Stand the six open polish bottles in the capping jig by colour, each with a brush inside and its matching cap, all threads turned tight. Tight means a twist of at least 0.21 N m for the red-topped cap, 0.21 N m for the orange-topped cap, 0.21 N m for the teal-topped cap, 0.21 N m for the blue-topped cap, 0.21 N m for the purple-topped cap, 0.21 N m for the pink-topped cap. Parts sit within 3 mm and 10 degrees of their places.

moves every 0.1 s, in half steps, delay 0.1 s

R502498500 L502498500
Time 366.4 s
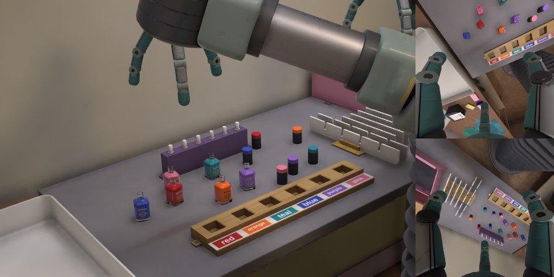C524 R584572542500600500422500437142t500418647i571541647m429541647e648533565 L484575493500600500578500563142t500582647i571459647m429459647e494527424

B502500494
B507500480
B513501462
R503500504 L503498504 B518501447
B521500439
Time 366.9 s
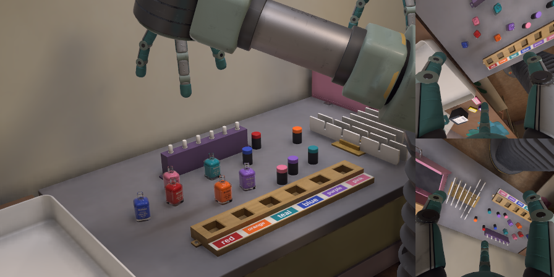C524 R591572548500600500417501445142t500418647i571541647m429541647e657533566 L487575510500600500583500555142t500582647i571459647m429459647e490527440

B521500439
B518500447
B513501461
B507500479
hold
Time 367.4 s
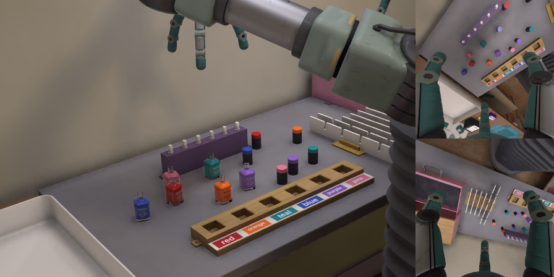C524 R606573560500600500409500459142t500418647i571541647m429541647e673532566 L496575539500600500591500541142t500582647i571459647m429459647e487527469

hold
L502498498
hold
hold
hold
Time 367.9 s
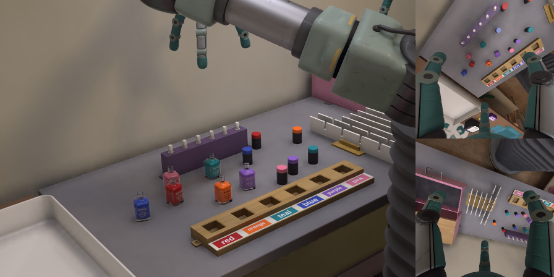C524 R605572559500600500409500459142t500418647i571541647m429541647e673533566 L496575538500600500591500541142t500582647i571459647m429459647e488527469

hold
hold
hold
hold
hold
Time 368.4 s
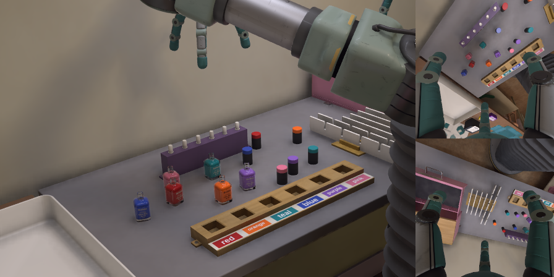C524 R605572559500600500409500459142t500418647i571541647m429541647e673533566 L496575538500600500591500541142t500582647i571459647m429459647e488527469

L492518489500496500500t500494500i495503500m505503500
L483542478500490500500t500488500i489506500m511506500
L466574463500482500500t500489500i490506500m510506500
L457594456500476500500t500491500i491505500m509505500
L450606451500472500500t500494500i490506500m510506500
L450610451500470500500t500495500i490506500m510506500
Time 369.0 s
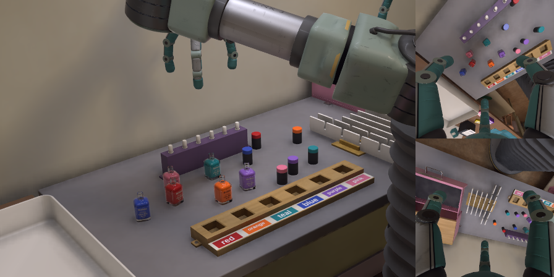C524 R605572559500600500409500459142t500418647i571541647m429541647e673533566 L490589532500600500586500551118t500568647i558466647m442466647e481537461

L452610450500470500500t500495500i491505500m509505500
L455612452500470500500t500493500i490506500m510506500
L457612454500472502500t500492500i490506500m510506500
L461610457500474502500t500492500i490506500m510506500
L471590468500480500500t500491500i490506500m510506500
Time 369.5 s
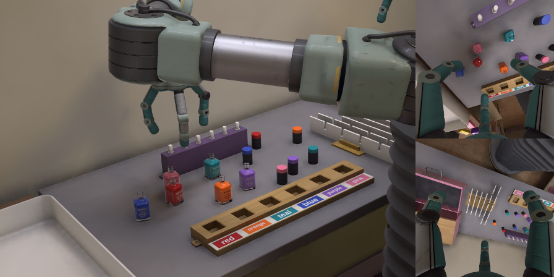C524 R605572559500600500409500459142t500418647i571541647m429541647e673533566 L479615522500600500572500569088t500557647i543476647m457476647e476552450

L483566480500488500500t500491500i490506500m510506500
L493536491t500492500i489506500m511506500
L499516496500498502500t500489500i495503500m505503500
Lt500488500i495503500m505503500
L504498499t500488500
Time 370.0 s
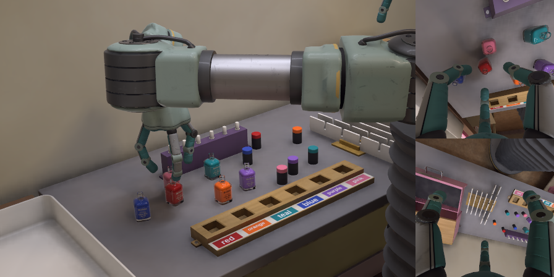C524 R605572559500600500409500459142t500418647i571541647m429541647e673533566 L475627518500600500566500575058t500542647i530483647m470483647e476557448

Lt500496499i492505498m508504498
Lt500487496i482511493m518510493
Lt500497500i501499500m499500500
hold
hold
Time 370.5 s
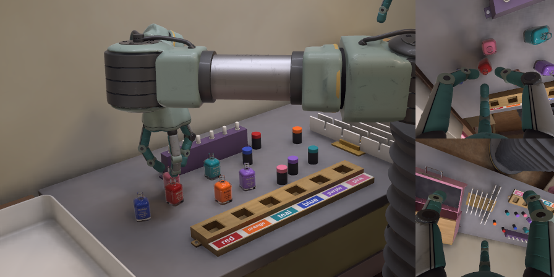C524 R605572559500600500409500459142t500418647i571541647m429541647e673533566 L475627518500600500566500575035t500529646i520488645m480488645e476557448

Lm496497501
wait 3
L504496497
L504494497
hold
L504494497
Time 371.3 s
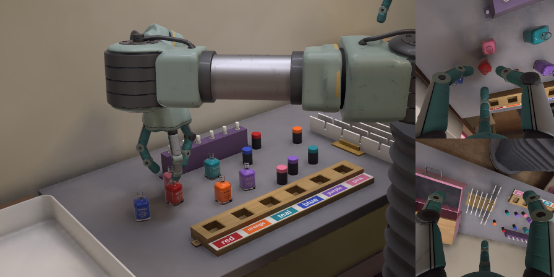C524 R605572559500600500409500459142t500418647i571541647m429541647e673533566 L475627518500600500566500575047t500531647i527484647m473484647e476557448

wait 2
L502496500
L502502500
L502512500
L504530499500498500500
L504550499
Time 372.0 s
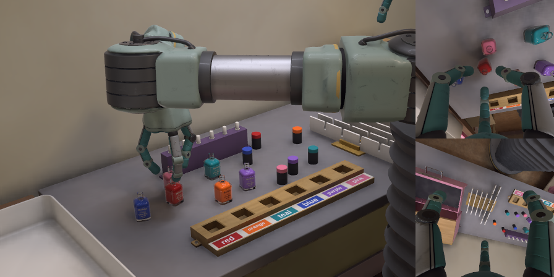C524 R605572559500600500409500459142t500418647i571541647m429541647e673533566 L475629518500600500566500575047t500531647i527484647m473484647e476558448

L504556499
L502540498
L502518500
hold
hold
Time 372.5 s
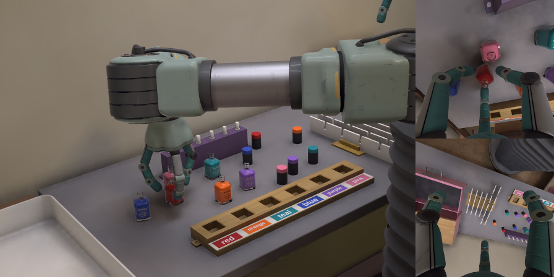C524 R605572559500600500409500459142t500418647i571541647m429541647e673533566 L475638518500600500566500575047t500531647i527484647m473484647e476562450

hold
L504498497t500496500i497502500m503502500
L504500497t500495500i496503500m504503500
Lt500494500i496503500m504503500
Lt500494500i496502500m504503500
Lt500495500i496502500m504502500
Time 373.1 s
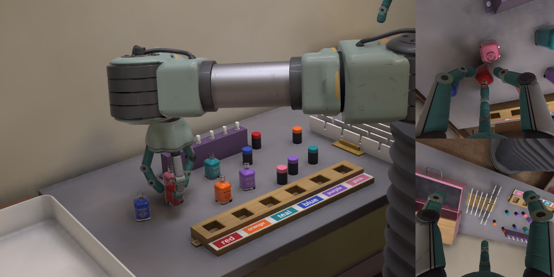C524 R605572559500600500409500459142t500418647i571541647m429541647e673533566 L476638518500600500566500575035t500525647i523487647m477487647e476562449

Lt500497499i496502499m504502499
Lt500490496i487508495m513507495
L502492500t500492496i489506495m510506495
L502474500m509505496
L502448500
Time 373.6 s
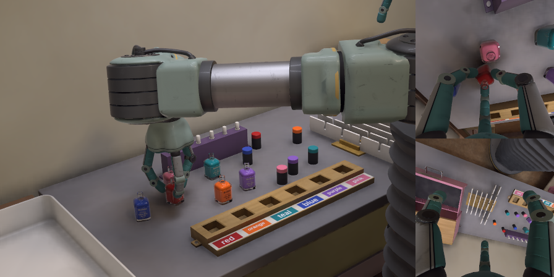C524 R605572559500600500409500459142t500418647i571541647m429541647e673533566 L476637518500600500566500575028t500521646i520489646m481489646e476562449

L504420497t500493498m509505496
L507404493500502500500t500491497i488506495m511506495
L521416467500508500500t500490496i487507494m513507494
L539442436500512500500t500489495i486508493m514507493
L555470407500518500500t500490496i487508494m513507494
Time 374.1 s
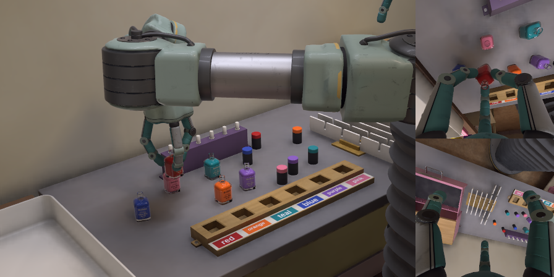C524 R605572559500600500409500459142t500418647i571541647m429541647e673533566 L479620513500600500569500573027t500521646i520489646m481489646e475554443

L563484396500522500500t500491496i487507494
L567496391500524500500m512506495
L565506395500522498500t500492497i488507495
L556522411500516498500
L542536431498512498500
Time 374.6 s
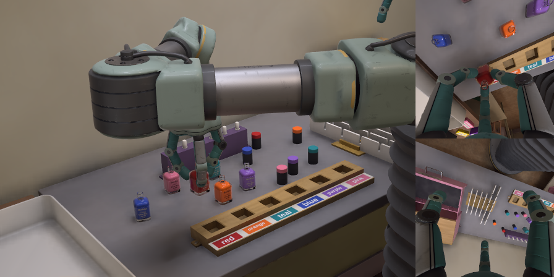C524 R605572559500600500409500459142t500418647i571541647m429541647e673533566 L492621490500600501579500561027t500521646i520489646m481489646e476557422

L526546460i488506495m511506495
L512546482t500492497i489506495
L503532495t500493497m510505496
L502516500i490505495
Lm509505496
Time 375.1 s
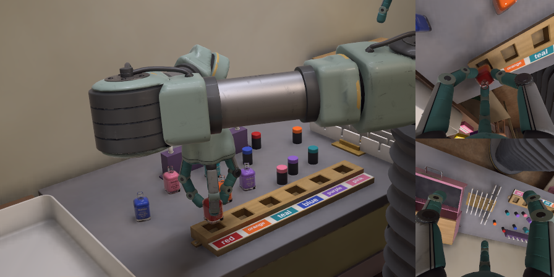C524 R605573559500600500409500459142t500418647i571541647m429541647e673533566 L495630485500600500581500558028t500521646i520489646m481489646e476559418

Li490505496
L502498500m510505496
hold
Li489506495
hold
hold
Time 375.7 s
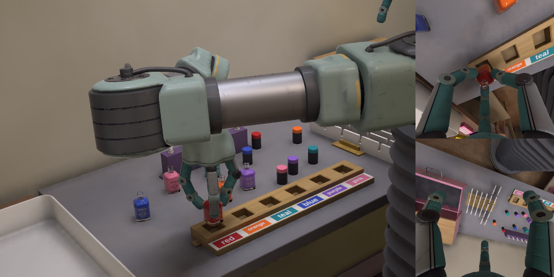C524 R605572559500600500409500459142t500418647i571541647m429541647e673533566 L495630485500600500581500558028t500521646i520489646m481489646e476559419

L502500498500502500500
L500504500500504500500
L500512500
L502520500
L504524497
L504524497
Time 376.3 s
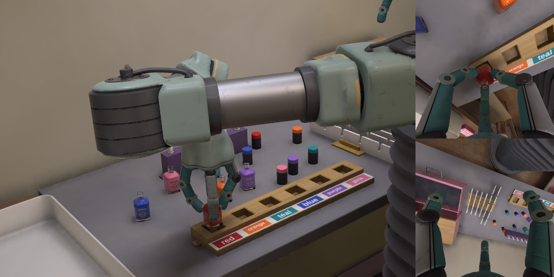C524 R605572559500600500409500459142t500418647i571541647m429541647e673533566 L495633485501600499582500557028t500521646i520489646m481489646e476560419

L502518498
L502512500502500502500
hold
hold
hold
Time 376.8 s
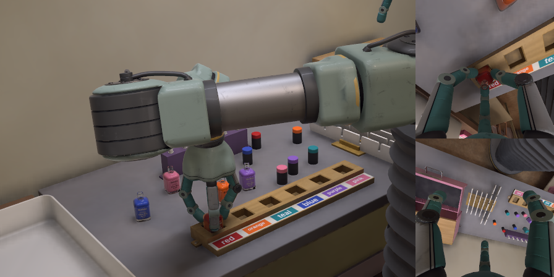C524 R605572559500600500409500459142t500418647i571541647m429541647e673533566 L495637485500600500582500557028t500521646i520489646m481489646e476561419

Lt500496499i495503498m505503498
L502496500t500499500i499500500m501500500
Lt500502500i501499500m499499500
L502492500t500503500i502499500m498499500
L502476498t500504500i503498500m497498500
L500454500t500507500i506497500m494496500
L493436505500498500500t500506500i505497500
L478432513t500505500
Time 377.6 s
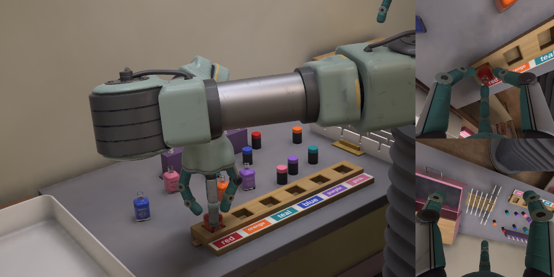C524 R605572559500600500409500459142t500418647i571541647m429541647e673533566 L494631486500600500582500557043t500529646i526485646m475485646e476560418

Re498500500 L448444530500492500500e497478521
L420464546498490500500
L401480557498486500500
L398492560500486500500
L397500558500486502500
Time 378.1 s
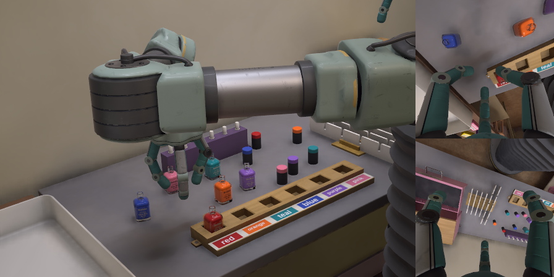C524 R605572559500600500409500459142t500418647i571541647m429541647e673532566 L477623496501600500577500564046t500531646i527484646m473484646e475556426

L403506553500488502500
L425514541500490502500
L450518528
L476514514
L492508503
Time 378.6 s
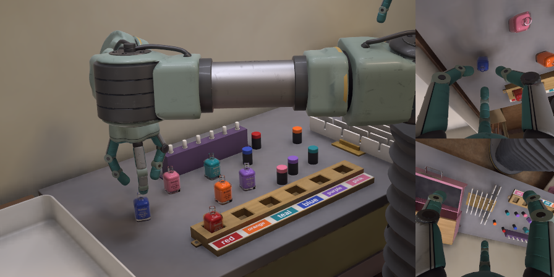C524 R605572559500600500409500459142t500418647i571541647m429541647e673532566 L461627504501600500573500569046t500531646i527484646m473484646e475557436

hold
hold
hold
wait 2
L502508500500498500500
L502522500500496500500
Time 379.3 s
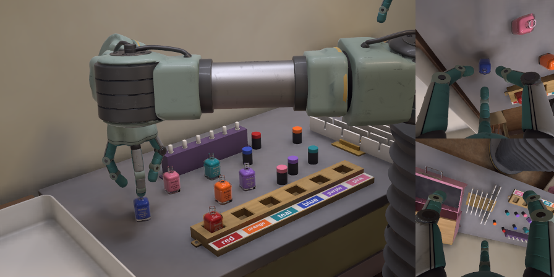C524 R605572559500600500409500459142t500418647i571541647m429541647e673532566 L461627505500600500573500569046t500531646i527484646m473484646e475557436

L504542499500496500500
L504554499
L504546499
L502526500
L502506500
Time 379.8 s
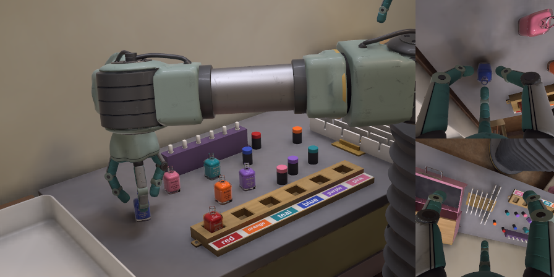C524 R605572559500600500409500459142t500418647i571541647m429541647e673532566 L461637505500600500571500570046t500531646i527484646m473484646e475561437

hold
hold
L502498500t500496500i497502500m503502500
L502500500t500495500i496502500m504502500
Li496502500m504502500
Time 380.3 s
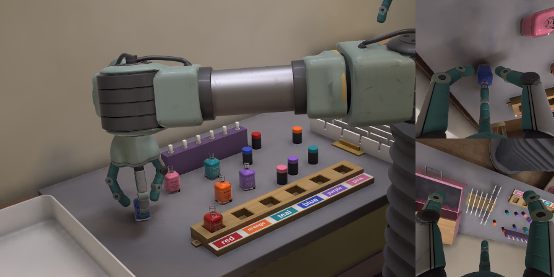C524 R605572559500600500409500459142t500418647i571541647m429541647e673532566 L461638505500600500571500570041t500528646i525486646m475486646e475561438

Lt500495500i496502500m504502500
Lt500495500i496502500m504502500
Li496502500m504502500
Lt500497499i496503499m504503499
L502492498t500491496i488508494m512507494
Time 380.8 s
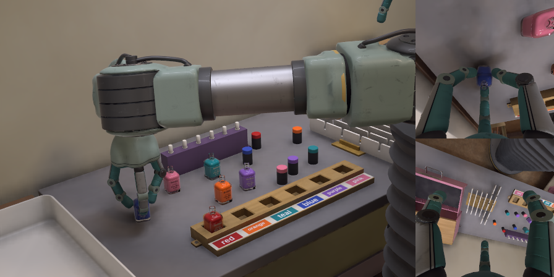C524 R605572559500600500409500459142t500418647i571541647m429541647e673532566 L461638505500600500571500570030t500523647i521488647m480488646e475561438

L502472498t500488495i485509493m514508493
L504448497t500490496i488507494m512507494
L506420499m511506495
L512406500500498500500i488508494
L543420506500494500500t500489495i486509493m513507494
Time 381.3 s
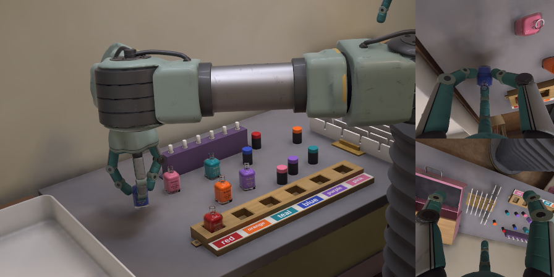C524 R605572559500600500409500459142t500418647i571541647m429541647e673532566 L461627505500600500571500570028t500522646i519489646m482489645e475557436

L580446508500490500500t500488495i485510492m514508493
L611472512500486500500
L623482514500484500500e501490522
L630488515500482500500
L632490515500480500500
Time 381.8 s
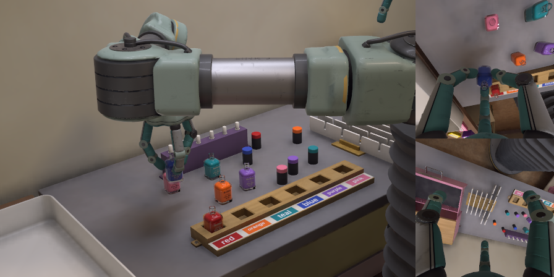C524 R605572559500600500409500459142t500418647i571541647m429541647e673532566 L483619508500600500564500577027t500521646i519489646m482489645e475554438

L632496515500480498500
L632498515500480498500
L632500515500480498500
L632500515500480500500
L632504515500480500500
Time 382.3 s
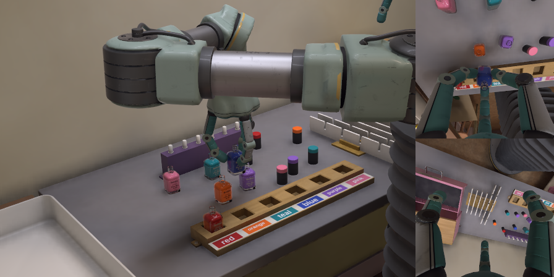C524 R605572559500600500409500459142t500418647i571541647m429541647e673532566 L513619511500600500551500586027t500521646i519489646m482489645e476555452

L627508513500482500500
L609520512500486498500
L586532507500490498500
L551544505
L522546501
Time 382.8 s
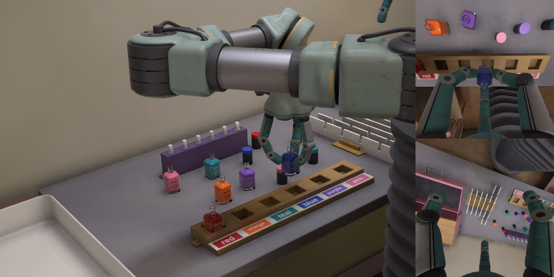C524 R606572559500600500409500459142t500418647i571541647m429541647e673532566 L535625514500600500542500591027t500521646i519489646m482489645e482561469

L504534499
L500516498
hold
L502500498
L502498498
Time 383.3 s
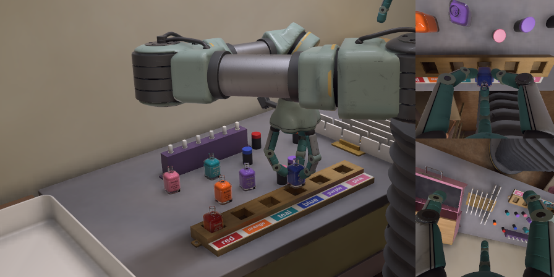C524 R605572559500600500409500459142t500418647i571541647m429541647e673532566 L536630514500600500542500591027t500521646i519489646m482489645e482564470

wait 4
L500498498
hold
hold
hold
L502500500i486511493m513507494
L500506500
L500514500
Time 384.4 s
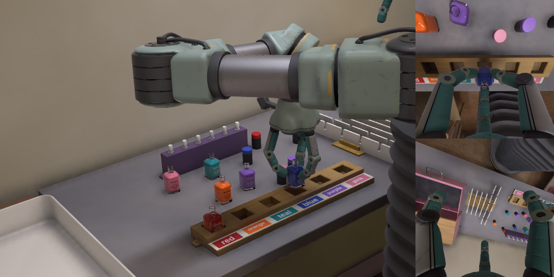C524 R605572559500600500409500459142t500418647i571541647m429541647e673532566 L535631514500600500542500591027t500522646i520489646m482489645e482564470

L500520500
L502524500
L502524500
L502520498
L502512498t500489495i486509492m511507494
